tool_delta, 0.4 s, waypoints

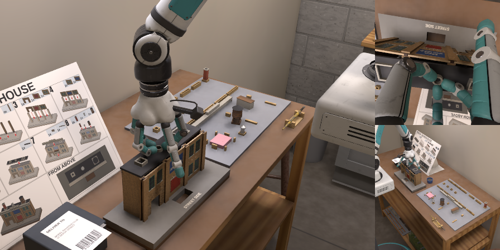R -44 546 844, 6 100 3, -98 7 -19, 13, tips 0 -15 132, 99 -32 141, 9 11 132, -8 11 132, -89 -29 145. Base. Camera 690, 2 49 87, 100 -4 0

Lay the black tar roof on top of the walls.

R499500499499501502487t500509493i501500500m495492492r503493495l500500500 B500500500
